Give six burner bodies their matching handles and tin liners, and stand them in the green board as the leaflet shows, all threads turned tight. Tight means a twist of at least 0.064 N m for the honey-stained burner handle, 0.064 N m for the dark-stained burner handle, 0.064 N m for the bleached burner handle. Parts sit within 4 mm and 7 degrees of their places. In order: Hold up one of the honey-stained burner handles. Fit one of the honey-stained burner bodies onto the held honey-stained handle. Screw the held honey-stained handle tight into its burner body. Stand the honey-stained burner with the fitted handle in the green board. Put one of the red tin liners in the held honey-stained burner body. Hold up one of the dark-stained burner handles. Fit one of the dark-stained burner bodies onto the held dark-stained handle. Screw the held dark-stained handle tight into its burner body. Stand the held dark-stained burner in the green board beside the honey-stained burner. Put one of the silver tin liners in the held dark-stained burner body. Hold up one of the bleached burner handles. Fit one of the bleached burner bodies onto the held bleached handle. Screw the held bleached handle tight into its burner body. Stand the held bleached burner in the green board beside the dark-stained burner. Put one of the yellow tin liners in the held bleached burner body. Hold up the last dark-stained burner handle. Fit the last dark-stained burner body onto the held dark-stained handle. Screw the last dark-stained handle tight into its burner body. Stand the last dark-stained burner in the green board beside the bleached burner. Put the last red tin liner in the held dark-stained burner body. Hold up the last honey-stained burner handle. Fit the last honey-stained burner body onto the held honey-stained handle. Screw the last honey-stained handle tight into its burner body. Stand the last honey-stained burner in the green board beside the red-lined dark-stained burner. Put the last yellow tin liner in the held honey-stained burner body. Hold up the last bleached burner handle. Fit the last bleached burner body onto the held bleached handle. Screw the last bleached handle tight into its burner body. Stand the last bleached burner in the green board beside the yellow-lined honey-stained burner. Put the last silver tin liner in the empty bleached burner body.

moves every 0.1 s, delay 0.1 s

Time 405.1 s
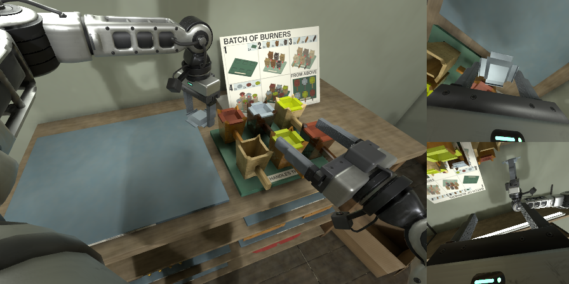C545 R544563317450501587413500450096e563606212 L496588359500600500430500572077e432526326 E526545

L538474474500508500500
L538474474500508500500e527483503
L537473473499507500500
L537473473499507500500
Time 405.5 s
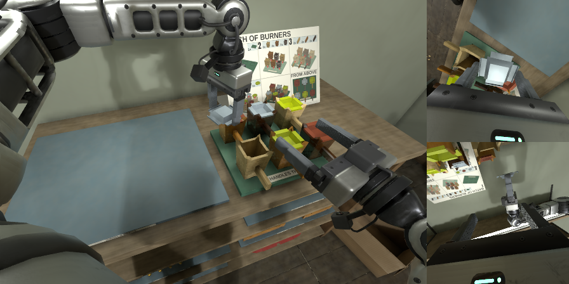C545 R544563317451501587413500450096e563606212 L514575346500600500440500580077e446519327 E526545

L537474474500506500500
L537474474500506500500
L535478475500505500500
L527489481500504499500
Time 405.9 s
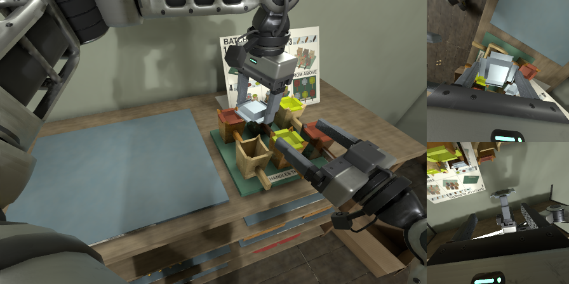C545 R544563317451501587413500450096e563606212 L528566336500600500446500584077e457514327 E526545

L518500487
L508503494500501500500
L503501498500501500500
L500500500
